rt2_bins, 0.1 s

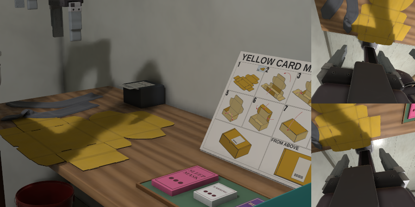R 347 -48 328, 0 0 -100, 0 -100 0, 94. L 346 223 392, 0 0 -100, 0 -100 0, 94. Base. Camera -192 -1203 475, 56 79 -26, 81 -58 -1

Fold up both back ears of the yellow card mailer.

0 128 128 128 128 128 128 0 128 128 128 128 128 128 0 123 112 127
